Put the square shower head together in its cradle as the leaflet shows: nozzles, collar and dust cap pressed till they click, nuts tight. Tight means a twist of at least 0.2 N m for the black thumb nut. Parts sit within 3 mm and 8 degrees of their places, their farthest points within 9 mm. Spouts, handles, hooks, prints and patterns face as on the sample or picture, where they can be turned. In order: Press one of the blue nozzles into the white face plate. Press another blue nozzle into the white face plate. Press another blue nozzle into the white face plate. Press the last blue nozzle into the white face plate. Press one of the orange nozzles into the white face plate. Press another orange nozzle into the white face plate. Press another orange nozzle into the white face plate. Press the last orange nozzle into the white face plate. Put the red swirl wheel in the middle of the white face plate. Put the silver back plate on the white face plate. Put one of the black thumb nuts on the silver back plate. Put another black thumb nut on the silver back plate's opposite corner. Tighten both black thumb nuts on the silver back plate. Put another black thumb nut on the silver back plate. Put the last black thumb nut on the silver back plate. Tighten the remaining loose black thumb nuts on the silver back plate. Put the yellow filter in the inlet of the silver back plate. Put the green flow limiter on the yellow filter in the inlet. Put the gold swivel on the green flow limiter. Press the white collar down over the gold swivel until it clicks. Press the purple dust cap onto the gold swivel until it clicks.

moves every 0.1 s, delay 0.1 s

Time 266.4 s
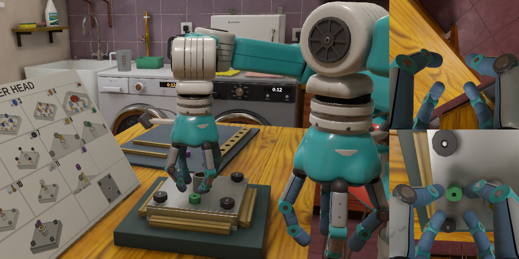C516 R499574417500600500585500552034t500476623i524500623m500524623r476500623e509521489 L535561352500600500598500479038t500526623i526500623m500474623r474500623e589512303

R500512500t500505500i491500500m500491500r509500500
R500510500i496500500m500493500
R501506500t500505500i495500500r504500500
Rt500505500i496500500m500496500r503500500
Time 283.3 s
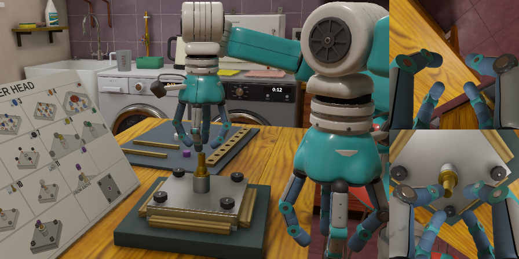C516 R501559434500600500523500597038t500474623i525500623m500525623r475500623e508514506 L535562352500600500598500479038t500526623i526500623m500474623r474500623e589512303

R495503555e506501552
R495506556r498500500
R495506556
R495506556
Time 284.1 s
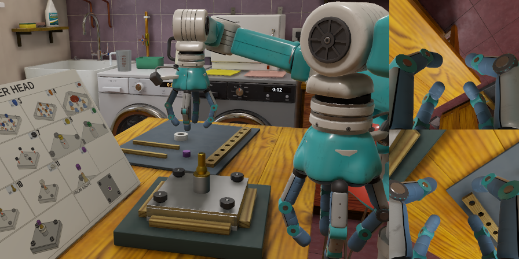C516 R496563481500600500523500597055t500466623i534500623m500534623r466500623e519517550 L535561352500600500598500479038t500526623i526500623m500474623r474500623e590512303

R495506555
R494505555e533497532
R494505555
R495506555
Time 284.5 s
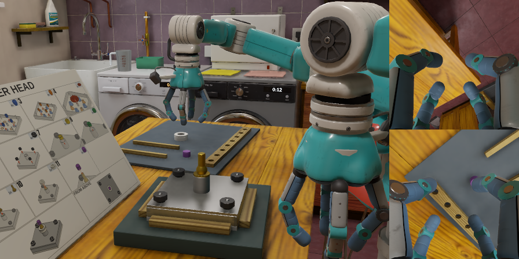C516 R493566505500600500523500597055t500466623i534500623m500534623r466500623e533518566 L535561352500600500598500479038t500526623i526500623m500474623r474500623e590512303

R495506555
R495506555
R495506555
R494506554
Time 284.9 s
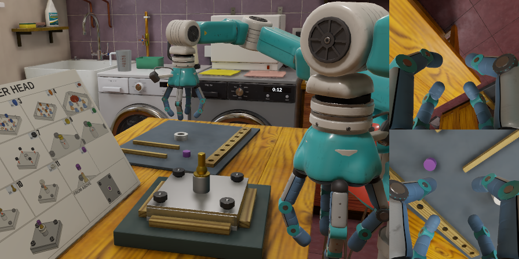C516 R491569529500600500523501597055t500466623i534500623m500534623r466500623e547516576 L535561352500600500598500479038t500526623i526500623m500474623r474500623e590512303

R494511551
R495521543
R497528531
R499527516
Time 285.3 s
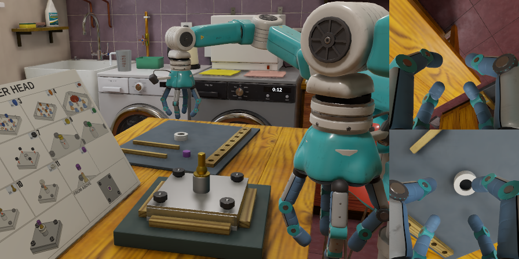C516 R488575551500600500523500597055t500466623i534500623m500534623r466500623e555516580 L535561352500600500598500479038t500526623i526500623m500474623r474500623e590512303

R500519505500500500500
R501510501
hold
hold
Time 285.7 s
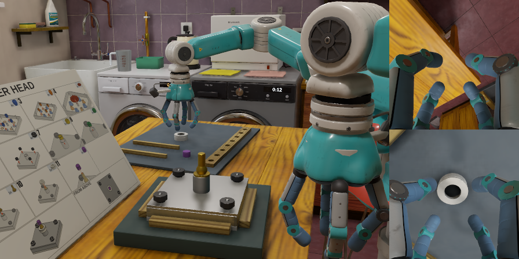C516 R488584555500600500523500597055t500466623i534500623m500534623r466500623e555517580 L535561352500600500598500479038t500526623i526500623m500474623r474500623e590512303

R500503499
R500508498
R500512498
R500512498t500504500i496500500m500496500r504500500
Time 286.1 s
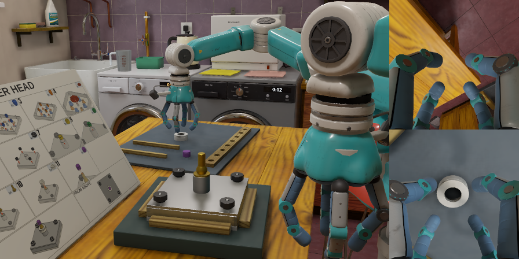C516 R488586555500600500523500597055t500466623i534500623m500534623r466500623e555518580 L535561352500600500598500479038t500526623i526500623m500474623r474500623e590512303

R501511499t500505500i490500500m500495500r505500500
R501509500t500505500i493500500m500495500r505500500
R501505500t500505500m500495500r505500500
Rt500505500i497500500m500495500r505500500
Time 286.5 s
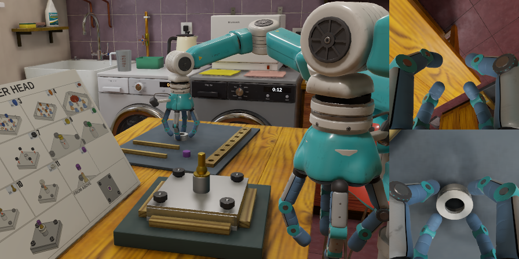C516 R488591554500600500523500597046t500470623i528500623m500530623r470500623e554519580 L535561352500600500598500479038t500526623i526500623m500474623r474500623e590512303

Rt500501500i499500500m500499500r501500500
Rt500509497i486500496m500487496r513500496
Rt500519491i472500486m500473486r527500486
R500497500t500522489i469500483m500470483r530500483
